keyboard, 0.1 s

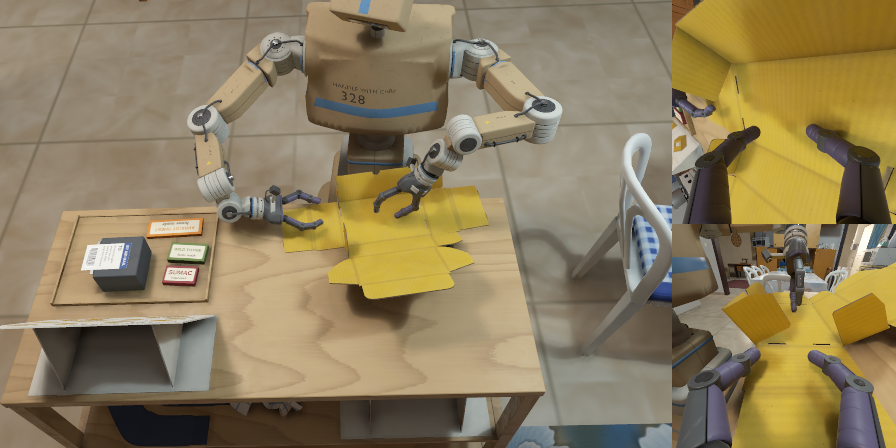R -103 1290 981, 96 25 10, 10 0 -99, 55, tips 0 -36 146, 0 36 147. L 92 1288 973, -57 82 -10, 81 57 12, 53, tips 0 34 145, 0 -36 147. Base. Camera 2163, -3 81 59, 100 4 0

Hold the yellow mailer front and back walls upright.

R> a7 f2 s12 q1 x1 L> z20
